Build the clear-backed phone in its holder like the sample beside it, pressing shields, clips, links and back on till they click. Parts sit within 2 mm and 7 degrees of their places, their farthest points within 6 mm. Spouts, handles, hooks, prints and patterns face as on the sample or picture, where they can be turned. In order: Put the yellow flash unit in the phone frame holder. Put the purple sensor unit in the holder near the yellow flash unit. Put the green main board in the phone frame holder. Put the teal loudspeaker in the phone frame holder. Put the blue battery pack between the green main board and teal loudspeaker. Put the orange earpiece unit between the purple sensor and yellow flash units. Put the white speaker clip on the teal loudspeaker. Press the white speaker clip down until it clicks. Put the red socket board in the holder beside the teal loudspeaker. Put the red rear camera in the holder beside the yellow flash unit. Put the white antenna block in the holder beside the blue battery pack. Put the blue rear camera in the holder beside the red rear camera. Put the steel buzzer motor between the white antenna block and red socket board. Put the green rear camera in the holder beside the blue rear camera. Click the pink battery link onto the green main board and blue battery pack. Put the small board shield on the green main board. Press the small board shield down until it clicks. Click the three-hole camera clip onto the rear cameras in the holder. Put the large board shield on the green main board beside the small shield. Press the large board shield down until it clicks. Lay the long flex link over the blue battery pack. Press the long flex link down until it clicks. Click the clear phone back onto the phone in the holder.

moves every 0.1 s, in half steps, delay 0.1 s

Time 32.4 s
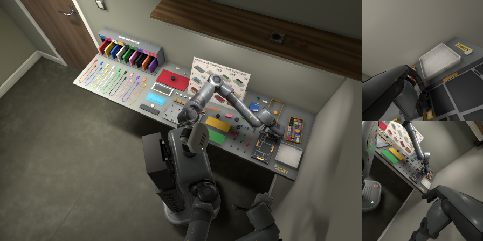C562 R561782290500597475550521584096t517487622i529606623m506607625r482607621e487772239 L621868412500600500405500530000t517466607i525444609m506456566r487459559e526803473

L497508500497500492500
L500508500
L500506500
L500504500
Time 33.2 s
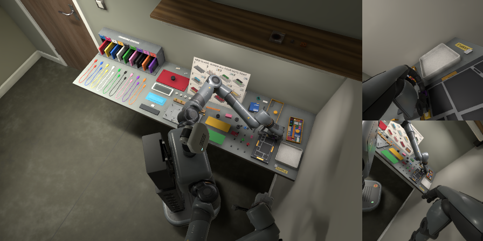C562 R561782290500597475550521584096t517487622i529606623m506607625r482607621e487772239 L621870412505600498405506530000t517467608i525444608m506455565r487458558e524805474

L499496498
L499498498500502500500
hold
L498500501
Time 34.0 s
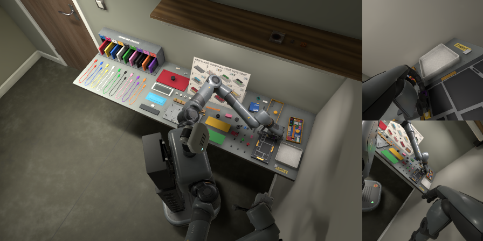C562 R561782290500597475550521584096t517487622i529606623m506607625r482607621e487772239 L621870412505600498405506532000t517467608i525444609m506455565r487458558e524805474

Lt500498499i500502499
Lt500501500i500501500
Li500499500
Lt500502500i500498500
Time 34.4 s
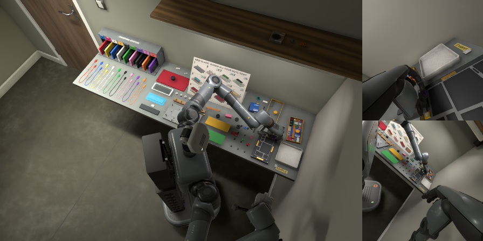C562 R561782290500597475550521584096t517487622i529606623m506607625r482607621e487772239 L621870412505600498405506532000t517467608i525444609m506455565r487458558e524805474

L500500500t500503500i500497500
Lt500502500i500496500m500501503r500501503
Lt500501500m500500505r500501505
Lt500499500m500500506r500502506
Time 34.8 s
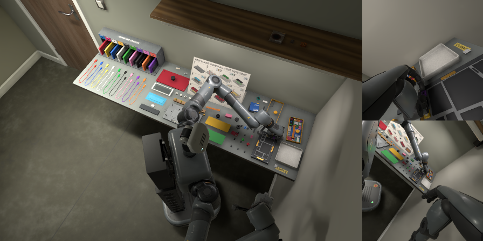C562 R560782290500597475550521584096t517487622i529606623m506607625r482607621e487772239 L621870412505600498405506532004t517469608i525441609m506456566r487458558e524805474

Lm500500506r500501505
Lr500501504
Lm500500503
Lr500500501
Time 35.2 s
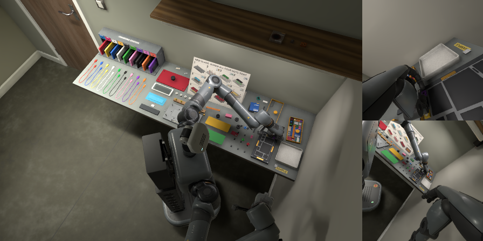C562 R561782290500597475550521584096t517487622i529606623m506607625r482607621e487772239 L621870412505600498405506532004t517468608i525439609m506456573r487460566e524805474

Lm500500501
L498494501500498500500t500506500i500494500
L494480505500494500500t500511499i501489500
L486472515500484500500t500514500i501484500e484484512
L472472530501468502500t500512500e475486516
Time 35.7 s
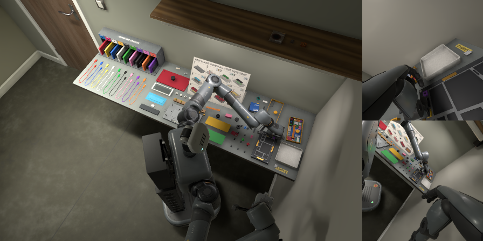C562 R561782290500597475550521584096t517487622i529606623m506607625r482607621e487772239 L620868413505600498404506528016t517476608i526431609m506456575r487460566e524804475

L459482542500454503500e467488519
L450492551500444503500
L449498556500440503500
L448500558500438503500
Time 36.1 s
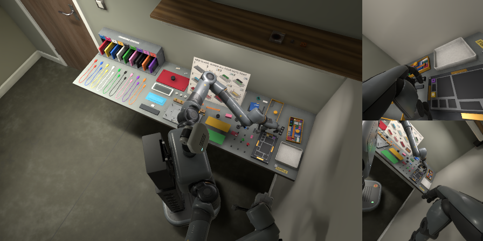C562 R560782290500597475550521584096t517487622i529606623m506607625r482607621e487773239 L611864422504600500400504493029t517485608i527422609m506456575r487460566e517802479

L445500557501438504500
L445500557501438504500
L448500558500438503500
L448502558500438503500
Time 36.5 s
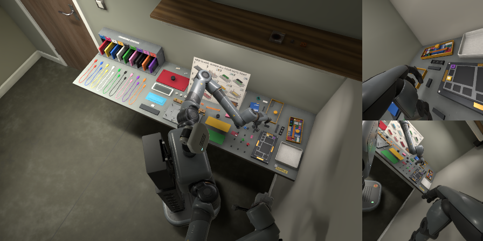C562 R561782290500597475550521584096t517487622i529606623m506607625r482607621e487773239 L599864434502600501414502449030t517485608i527422609m506456575r487460566e509801482

L448504558500438503500e482492506
L446508559500438503500e482490506
L448518555500440503500e488494504
L454534548498448504500e493508500
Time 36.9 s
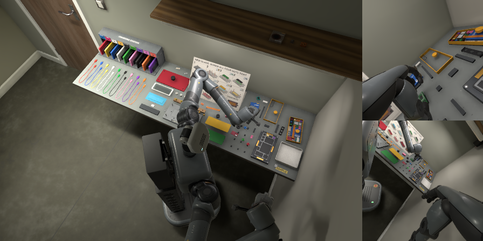C562 R560782290500597475550521584096t517487622i529606623m506607625r482607621e487772239 L588865447501600500445501416030t517485608i527422609m506456575r487460566e504799483

L465538537500460503500
L481530521500476503500
L491518509
hold
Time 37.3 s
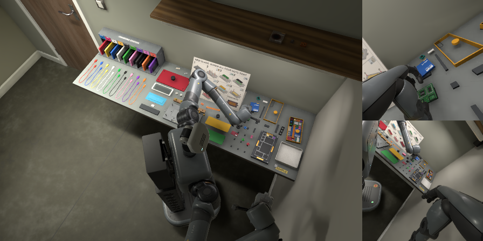C562 R561782290500597475550521584096t517487622i529606623m506607625r482607621e487773239 L581872453500600500468500405030t517485608i527422609m506456575r487460566e503801483

hold
hold
L500500500500498500500
hold
hold
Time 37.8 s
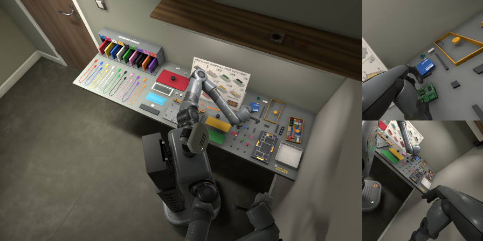C562 R560782290500597475550521584096t517487622i529606623m506607625r482607621e487773239 L581872454500600500469500405030t517485608i527422609m506456575r487460566e503802483

L500504503
L500508503
L500510503
L500508500
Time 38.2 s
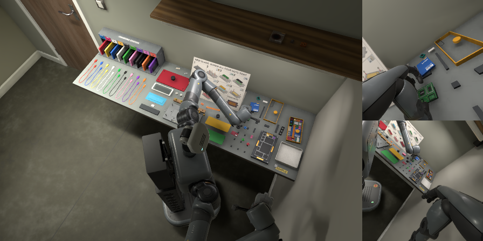C562 R560782290500597475550521584096t517487622i529606623m506607625r482607621e487773239 L581873454500600500469500405030t517485608i527422609m506456575r487460566e503802483

L500506500
L500504500
hold
hold
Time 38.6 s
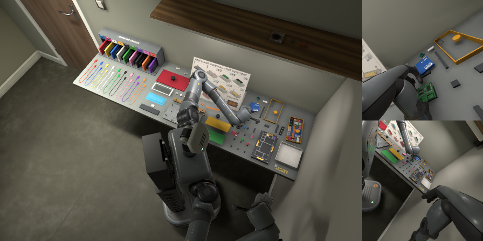C562 R561782290500597475550521584096t517487622i529606623m506607625r482607621e487773239 L581875454500600500469500405030t517485608i527422609m506456575r487460566e503803483

hold
Lt500495500i499505500
hold
Li499505500
Lt500497500i499505500
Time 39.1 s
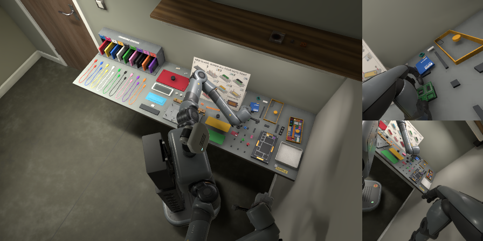C562 R561782290500597475550521584096t517487622i529606623m506607625r482607621e487773239 L581875454500600500469500405024t517481608i526426609m506456575r487460566e503803483

Lt500497500i499505500
Li499505500
Lt500501499i500501499
Lt501498498i500503498m500500498r500499498
Lt501497499m500500497r500500497
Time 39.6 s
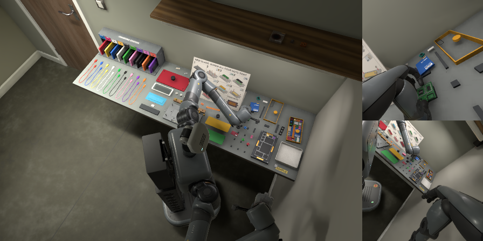C562 R561782290500597475550521584096t517487622i529606623m506607625r482607621e487773239 L581875454500600500469500405021t517481608i526430609m506456575r487460566e503803483

Lt501496499i500504499m500500497r500500497
Lm500500497r500500497
Lt500497499m500500497r500500497
Lm500500497r500500497
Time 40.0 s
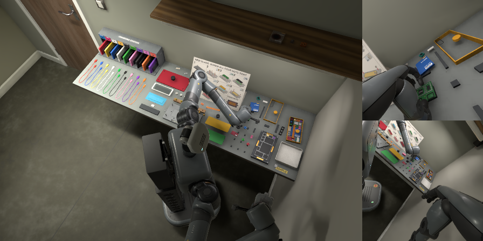C562 R560782290500597475550521584096t517487622i529606623m506607625r482607621e487773239 L581875454500600500469500405021t517480608i526429609m506456571r487460562e503803483

L502492496
L504478492m500500497r500499498
L515460477
L528446457
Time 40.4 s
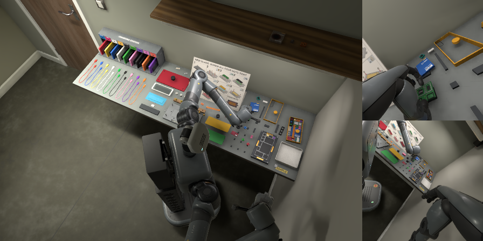C562 R561782290500597475550521584096t517487622i529606623m506607625r482607621e487773239 L582871453500600500469500405021t517480608i526429609m506456567r487459559e503802483

L540452436m500500498r500499499
L550476422e580524467
L554492414
L555498413
